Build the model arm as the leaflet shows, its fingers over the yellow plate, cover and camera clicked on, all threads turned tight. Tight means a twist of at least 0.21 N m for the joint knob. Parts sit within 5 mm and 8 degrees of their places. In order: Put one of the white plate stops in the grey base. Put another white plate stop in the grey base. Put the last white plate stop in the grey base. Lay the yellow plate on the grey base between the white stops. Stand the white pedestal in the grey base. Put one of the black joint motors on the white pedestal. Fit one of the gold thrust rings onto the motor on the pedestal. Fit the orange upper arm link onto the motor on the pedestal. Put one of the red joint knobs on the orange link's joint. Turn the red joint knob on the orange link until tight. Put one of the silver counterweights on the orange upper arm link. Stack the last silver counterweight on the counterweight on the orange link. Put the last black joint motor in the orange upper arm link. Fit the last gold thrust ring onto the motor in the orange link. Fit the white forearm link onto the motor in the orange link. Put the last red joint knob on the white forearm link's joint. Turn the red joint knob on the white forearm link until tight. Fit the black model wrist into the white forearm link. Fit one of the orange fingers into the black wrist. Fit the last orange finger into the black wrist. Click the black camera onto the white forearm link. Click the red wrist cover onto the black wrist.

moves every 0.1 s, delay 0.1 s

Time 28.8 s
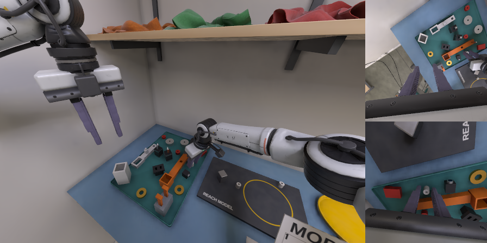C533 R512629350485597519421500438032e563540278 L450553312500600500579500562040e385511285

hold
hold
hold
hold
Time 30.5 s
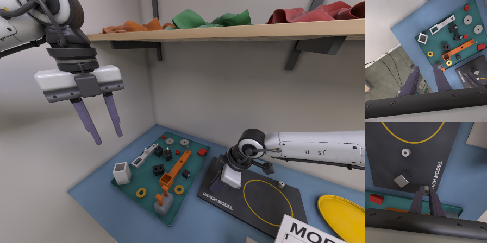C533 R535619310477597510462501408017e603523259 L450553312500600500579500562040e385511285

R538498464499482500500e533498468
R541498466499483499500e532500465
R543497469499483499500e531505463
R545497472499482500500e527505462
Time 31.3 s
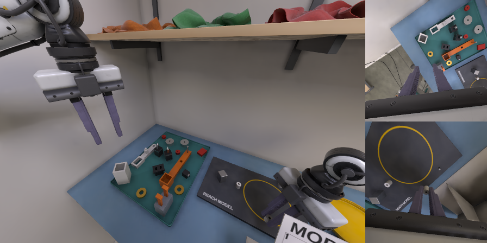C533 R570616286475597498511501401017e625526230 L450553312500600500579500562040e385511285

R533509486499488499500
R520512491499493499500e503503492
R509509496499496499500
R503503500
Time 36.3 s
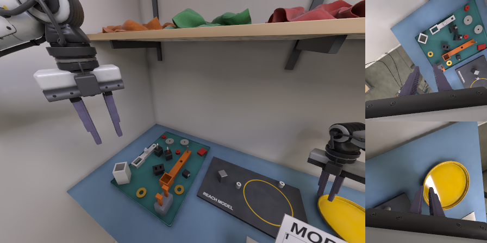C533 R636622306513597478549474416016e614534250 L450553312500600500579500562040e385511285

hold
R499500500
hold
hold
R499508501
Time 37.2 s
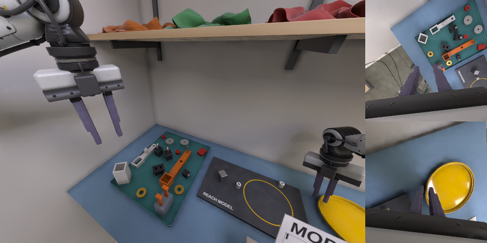C533 R635627307514597478552474419016e614537251 L450553312500600500579500562040e385511285

hold
hold
R500500501500499500484
hold
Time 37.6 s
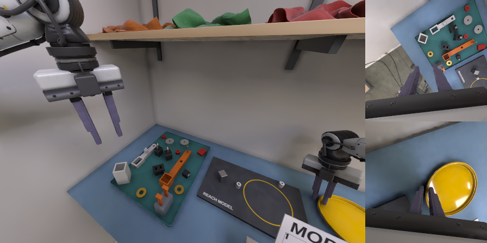C533 R635629306514597479552474419016e614538251 L450553312500600500579500562040e385511285

R500500500
hold
hold
hold
R500489500
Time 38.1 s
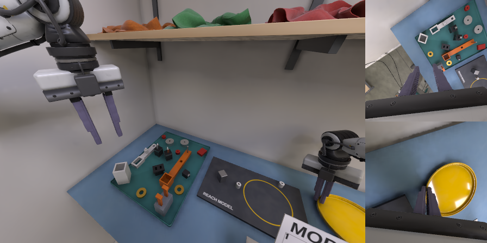C533 R635629306514597479553474419004e614538251 L450553312500600500579500562040e385511285

R498478500e501485499
R490472503499501499500
R479473506
R467480510
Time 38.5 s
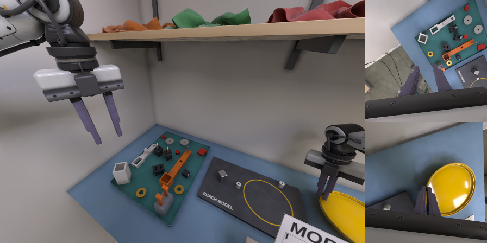C533 R633622307514597479553474419004e614533251 L450553312500600500579500562040e385511286

R457488513499501500500
R451494514
R449497515500501500500
R449498515
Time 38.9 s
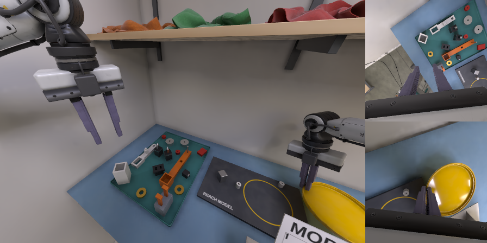C533 R612615313514596478551473418004e607529257 L450553312500600500579500562040e385511285

R450499515499501500500
R450499515e471499521
R450499514
R451501514500501500500
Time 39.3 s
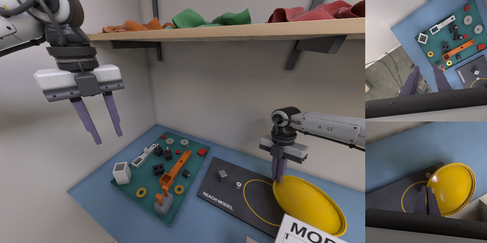C533 R592615319514596477550473418004e598529264 L450553312499600500579500562040e385511285

R454505514
R466509511
R480512506
R492508502
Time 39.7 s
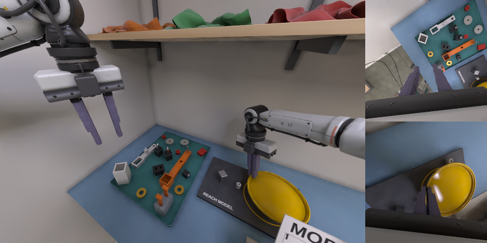C533 R572618325514596476549473417004e584533272 L450553312500600500579500562040e385511285

hold
hold
hold
R501500500498500498500
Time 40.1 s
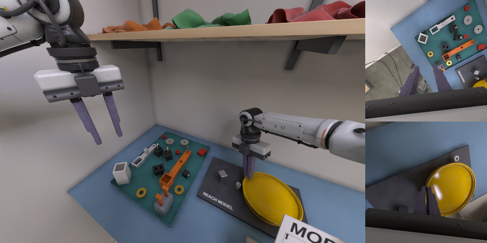C533 R571619326514596477550473417004e584534272 L450553312500600500579500562040e385511285

R501501501497501498500
R500503501
R500504500
R500506499500499499500
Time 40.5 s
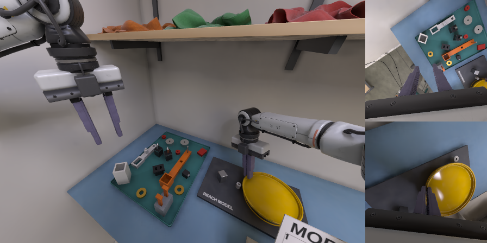C533 R571620326515596474548470418004e581536273 L450553312500600500579500562040e385511285

R500506499
R500504500
hold
hold
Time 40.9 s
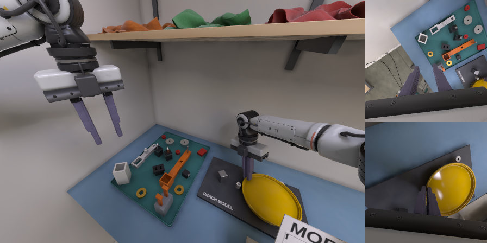C533 R571623326516595475549470418004e581537274 L450553312500600500579500562040e385511285

hold
R500503500
R500507500
R500509500
R500507500
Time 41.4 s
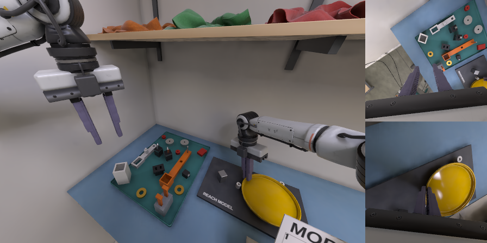C533 R571625326516596475549470418004e580538274 L450553312500600500579500562040e385511285

R500504499
hold
hold
R500502500500500500512 L497510505501494501500
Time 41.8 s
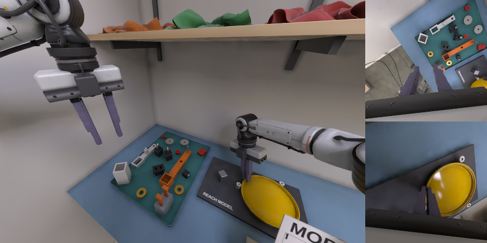C533 R571626326515596475549470418004e580539274 L450553312500600500579500562040e385511285

R500499500 L492521510502486502500
R500489500 L488533514503479503500
R500476499 L485541518504474504522e494512499
R498466493501500501500 L484544519504471505500e496511501
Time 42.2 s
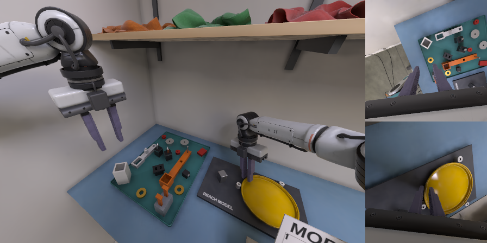C533 R571621326515596475549471418016e581536273 L445567318494600503556501583040e383516285

R497461486502500502524 L484545519503471506500e499509504
R496461475503501502500 L483545518503471506500
R494462466504501502500e533462473 L483545518503471507500
R494464460503500503500e532465469 L484545516501471507500
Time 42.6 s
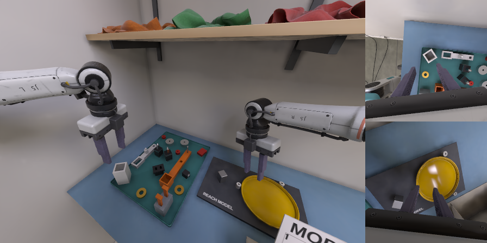C533 R570606318513597479549475416040e590524268 L439585325485599502520501598062e383519287

R495466458503500503500 L486543514501473506500
R498467458503500503500 L491535510501480504500e506512511
R502466459503500503500 L496524504501488502500e504512508
R507465459502501503500 L499512501501495501500
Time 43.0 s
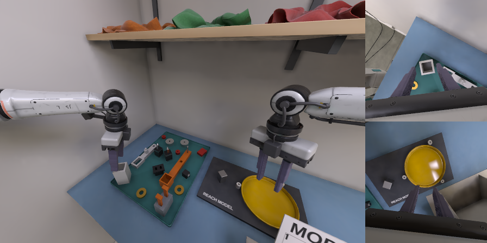C533 R568590300510599486551483415040e604510252 L434602330477597496484501599062e387523293

R512465460502501503500
R517465463503500503500
R520466465503500503500
R524466466502500502500e520500452
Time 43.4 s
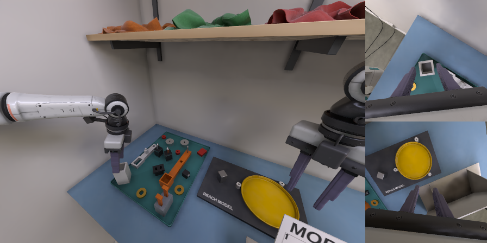C533 R574575283505600493551491414040e616505232 L434604331476597496481500598062e387525294

R527466468502500502500e516503453
R528467470503500503500e515509455
R529469471503500502500
R524475477502500501500
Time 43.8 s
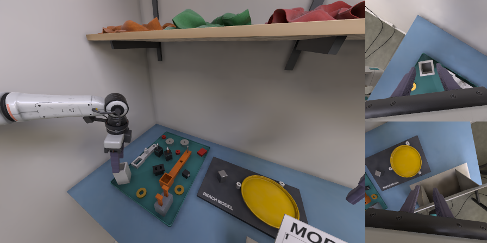C533 R587559268501600499551499414040e626509206 L434604331476597496482500598062e387525294

R517483485500500501500
R509491492
hold
hold
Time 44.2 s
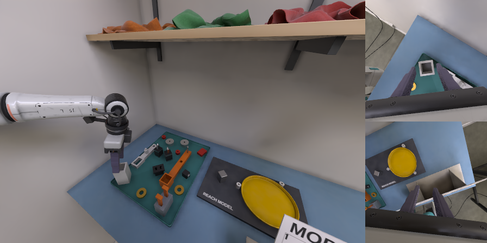C533 R592554263500600500551500414040e627511202 L434604331476597496482500598062e387525294

hold
L500507500
L500514500
L500518500499500500500
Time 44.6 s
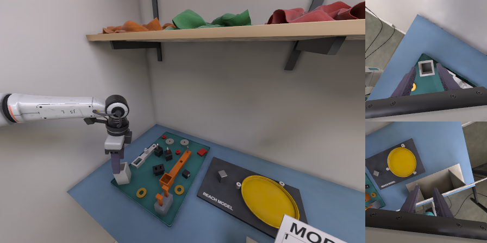C533 R592554263500600500551499414040e627511202 L434607330476597496482500598062e387526294

L500519501e500512503
L500517500
L500513500
L500507500
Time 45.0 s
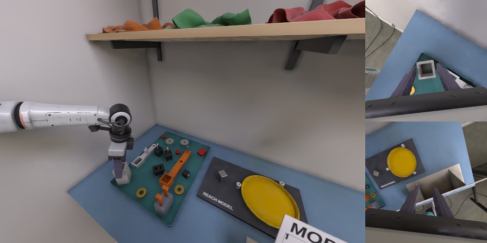C533 R592554263500600499551499414040e627511202 L434614331476597495482500598062e388529296

hold
L500500500
L500500500500501500460
L500500500500501500460
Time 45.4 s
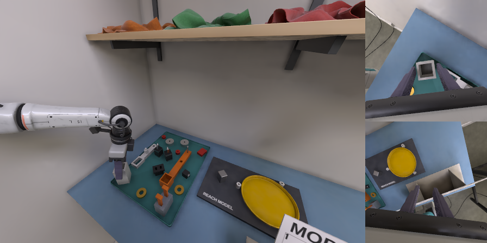C533 R592554263500600499551499414040e627511202 L434615331476597495482500598062e388529296

L500500500500500500460
L500500500500500500460
L500500500500500500490
L500500500500500500490
L500500500500500500490
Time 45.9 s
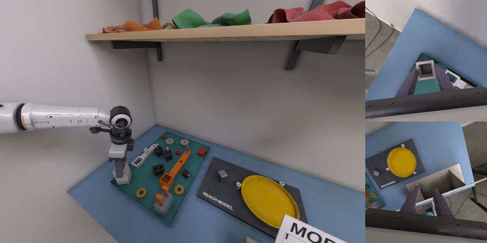C533 R592554263500600499551499414040e627511202 L434615331476597496482500598048e388529296

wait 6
L500488500
L502476500500501500500
L511471500500506500500
L522472500500512500500
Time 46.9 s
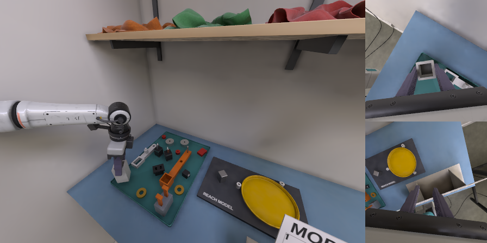C533 R592553263500600499551499414040e627511202 L435608331476597496484500599048e388527295

L536477500500516500500
L547483500500518500500
L552489500500519500500e539483523
L553492500500520500500
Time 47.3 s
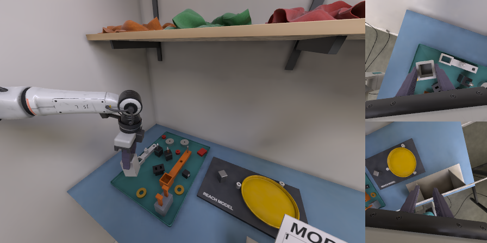C533 R592553263500600499551499414040e627511202 L449600330476597501506500600048e397523301

L553492500500520500500
L553493499500519499500
L554493499500519499500
L554493500500519499500e545493510
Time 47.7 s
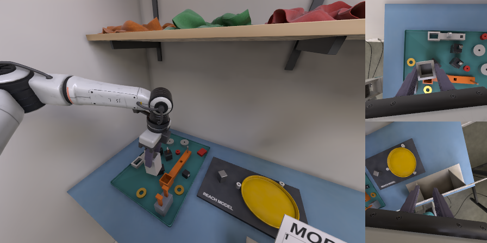C533 R592554263500600499551499414040e627511202 L473597330477597508536501593048e416518310

L554493500500519499500e545493507
L554493499501520500500e545496505
L554493499501520500500e544498502
L554492499500519499500e543499499
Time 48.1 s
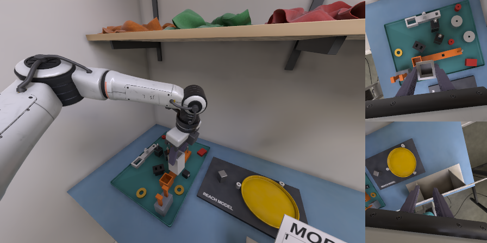C533 R592554263500600499551499414040e627511202 L500594330481597515565501576048e442515313

L554492499500519499500
L554493500501519499500
L553495500501519499500
L552498499500519499500
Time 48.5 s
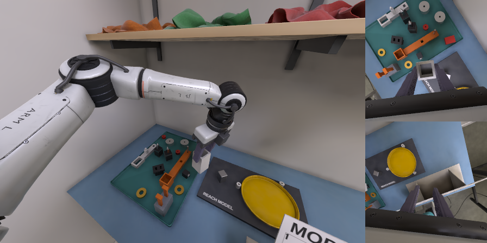C533 R592553263500600499551499414040e627511202 L524591329487597520584501554048e461517311

L545506499500517499500
L535515500501514500500
L521519501501511500500
L510519501501507499500
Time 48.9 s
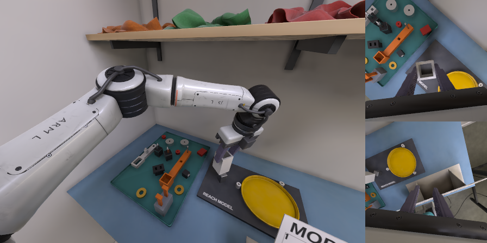C533 R592554263500600499551499414040e627511202 L541594328491597522594501534048e472521308

L503512501500503499500
L500503501500501500500
hold
L499499500
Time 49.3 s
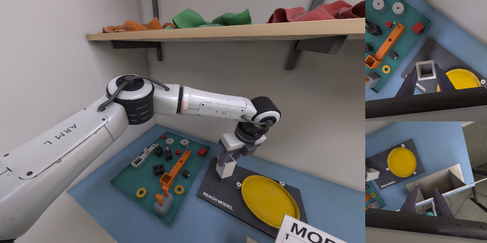C533 R592554263500600499551499414040e627511202 L544600329493597523596500527048e474524308

hold
L499500499
L499501498501500500500
L499502499
L499503500
